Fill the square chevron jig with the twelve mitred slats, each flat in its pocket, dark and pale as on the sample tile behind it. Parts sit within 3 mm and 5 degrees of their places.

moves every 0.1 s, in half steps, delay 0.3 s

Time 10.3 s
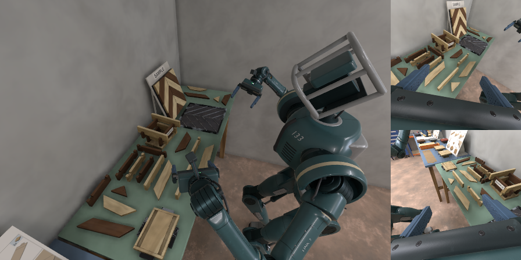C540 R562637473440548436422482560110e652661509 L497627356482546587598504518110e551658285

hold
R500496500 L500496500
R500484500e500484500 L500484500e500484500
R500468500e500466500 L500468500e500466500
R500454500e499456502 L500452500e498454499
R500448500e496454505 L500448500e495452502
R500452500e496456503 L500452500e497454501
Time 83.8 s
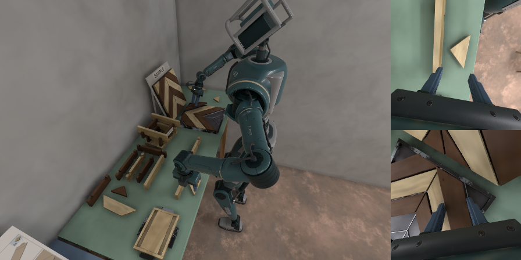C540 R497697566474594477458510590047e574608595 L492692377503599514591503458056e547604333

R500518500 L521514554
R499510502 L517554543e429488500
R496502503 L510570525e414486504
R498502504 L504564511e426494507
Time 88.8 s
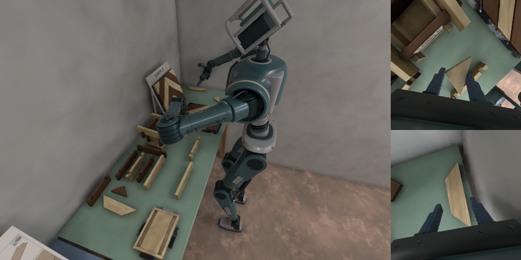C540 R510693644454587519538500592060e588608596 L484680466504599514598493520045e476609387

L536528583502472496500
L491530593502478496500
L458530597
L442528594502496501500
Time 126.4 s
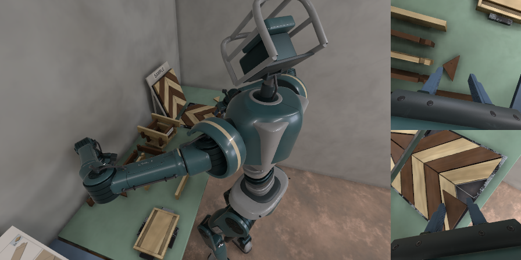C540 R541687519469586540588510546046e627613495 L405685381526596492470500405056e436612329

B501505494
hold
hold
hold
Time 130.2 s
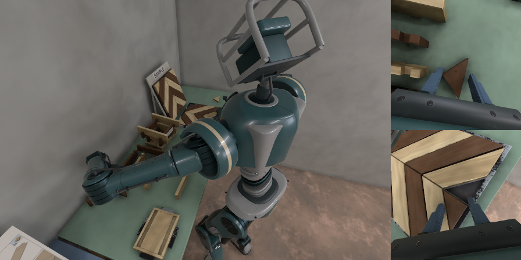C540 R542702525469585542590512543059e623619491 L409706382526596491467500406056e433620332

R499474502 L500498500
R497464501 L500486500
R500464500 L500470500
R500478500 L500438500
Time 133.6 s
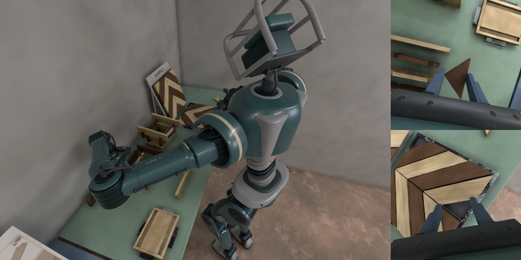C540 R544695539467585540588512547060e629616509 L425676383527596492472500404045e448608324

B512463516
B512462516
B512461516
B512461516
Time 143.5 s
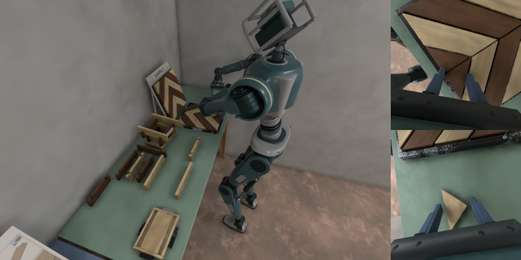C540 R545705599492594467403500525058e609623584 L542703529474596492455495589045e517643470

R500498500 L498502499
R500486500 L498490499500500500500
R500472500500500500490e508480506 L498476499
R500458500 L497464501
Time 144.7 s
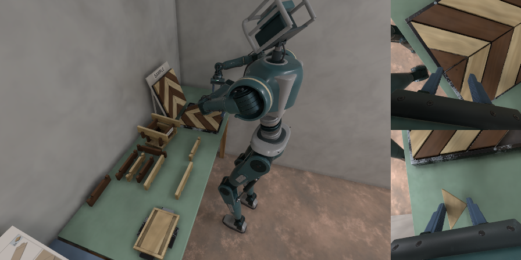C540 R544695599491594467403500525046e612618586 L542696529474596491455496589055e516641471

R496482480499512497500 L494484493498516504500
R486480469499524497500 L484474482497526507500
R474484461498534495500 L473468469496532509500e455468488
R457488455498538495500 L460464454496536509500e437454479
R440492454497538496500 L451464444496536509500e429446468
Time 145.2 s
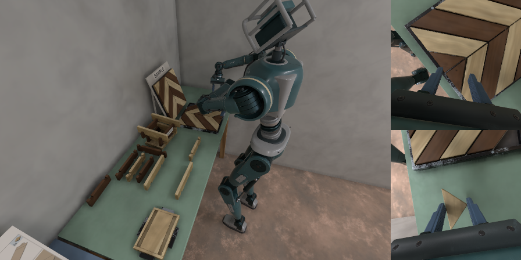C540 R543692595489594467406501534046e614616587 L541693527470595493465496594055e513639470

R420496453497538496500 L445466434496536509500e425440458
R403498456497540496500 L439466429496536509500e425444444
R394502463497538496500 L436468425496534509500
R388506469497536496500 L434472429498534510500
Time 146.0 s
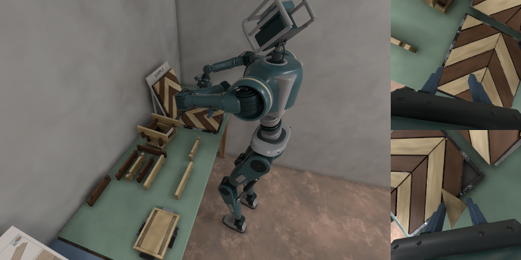C540 R507692579478594473439508578046e589619581 L517679503457590510518498598055e485619448

R462518500500520500500 L460500448502534510500
R480516500500508500500 L480508435503530508500e482482421
L498512439502520505500
L508512455501508503500
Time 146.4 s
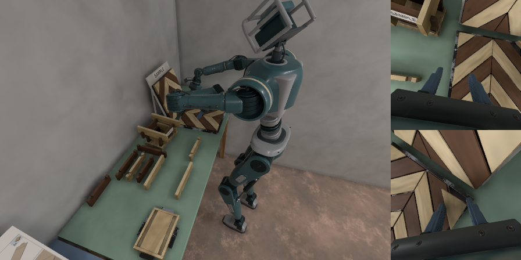C540 R493695578474593476456511589046e576622573 L505677496455586522543500590055e478612433

R502502501 L507508477
hold
L500500500
R500500500500502500500
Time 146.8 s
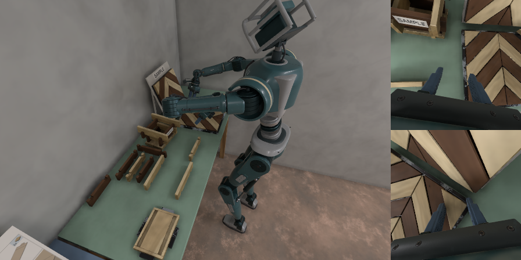C540 R492697578473593476457511590046e575623572 L505679486455585527552500586055e476612423

hold
hold
R502506501
R504512500502500501500
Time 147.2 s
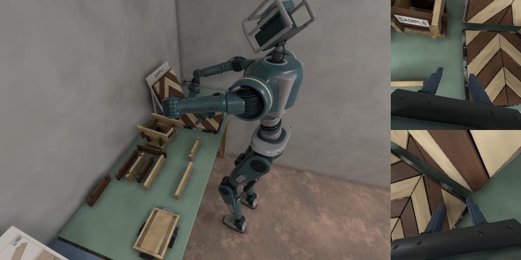C540 R492697578473593476458511590046e575623572 L505679486454585527551500586055e476612423

R503520499
R501524498
R500518500
R499508502
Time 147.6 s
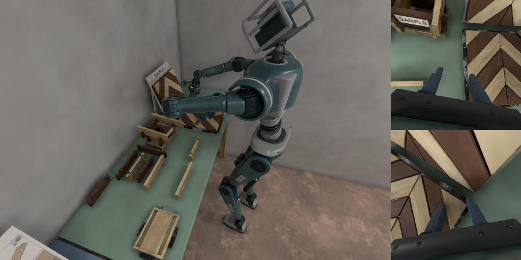C540 R492699578473593477458510590046e576624572 L505679486454585527551500586055e476612423

R498504504
R498502504
R499502502
R499504502501500503500
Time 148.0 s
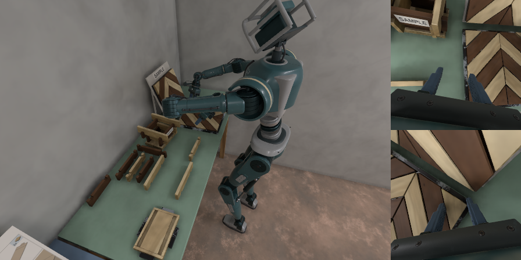C540 R492702578473593477458510590046e575626570 L505679486454585527551500586055e476612423

hold
hold
R500504500500500500514
hold
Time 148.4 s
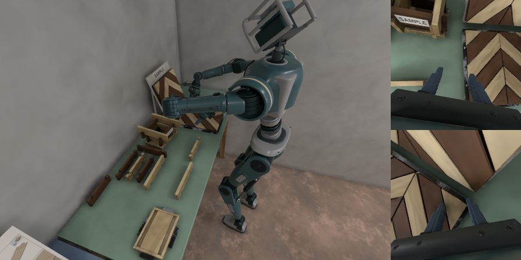C540 R492702578472593477458509590046e575626570 L506679486454585527551500586055e476612423

hold
hold
R500498500
R500488500
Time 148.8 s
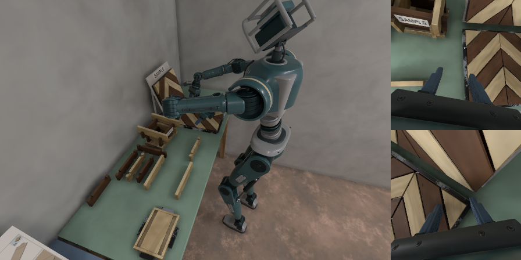C540 R492702578472593477458509590059e575626570 L505679486454585527551500586055e476612423

R501474503502502501500
R507464503501510503500
R518458504502518505500
R544452505500524509500
R568446506500528509500e601452557
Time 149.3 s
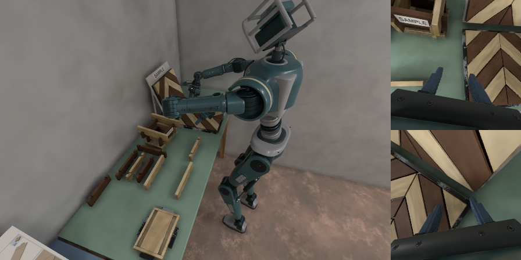C540 R492699578471593478459509591060e578623573 L505679486454585527551500586055e476612423

R582450505500526509500
R586454505502524510500
R589460504503522508500
R590462505501522507500
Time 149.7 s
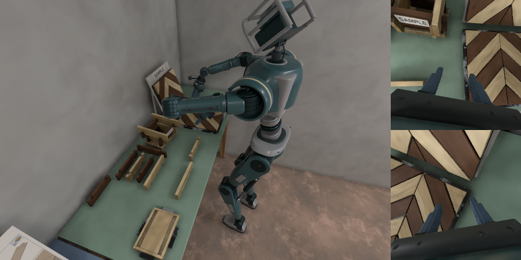C540 R503688579462591485476506597060e597614584 L505679486454585527551500586055e476612423

R592468506501524507500
R591474510503526508500
R576486507505526509500
R562498505503524508500
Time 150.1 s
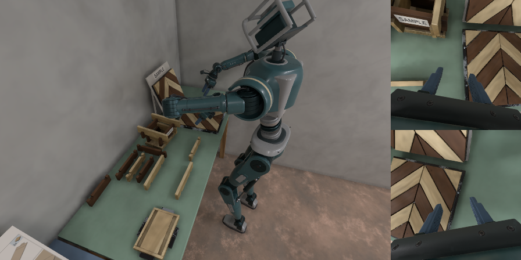C540 R522680580454588494492503600060e621609588 L505679486455585527551500586055e477612423

R538508505502516505500
R519514502501510503500
R504510500
hold
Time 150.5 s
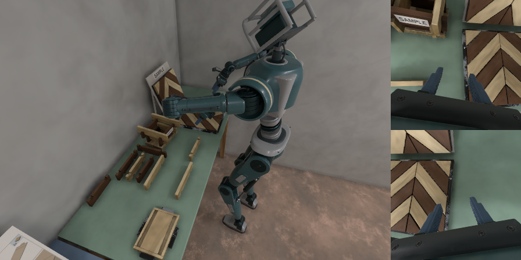C540 R537677581448585505510500600060e636607586 L505679486454585527551500586055e477612423

hold
hold
hold
hold
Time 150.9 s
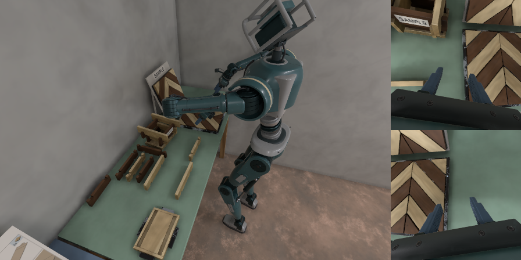C540 R538679581447585507513500599060e637608585 L505679486454585527551500586055e476612423

hold
hold
hold
hold
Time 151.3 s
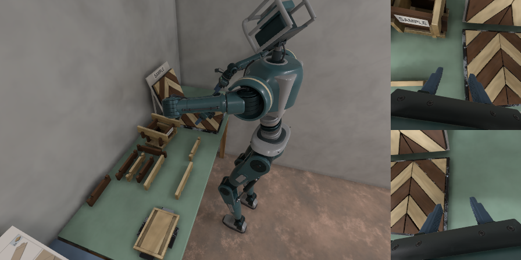C540 R538679581447585506513500599060e637608585 L505679486454585527551500586055e476612423

hold
hold
hold
hold
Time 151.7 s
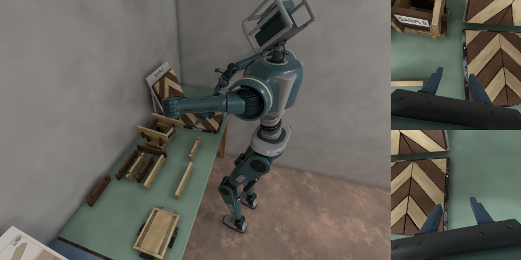C540 R538679581447585506512500599060e637608585 L505679486454585527551500586055e477612423

done
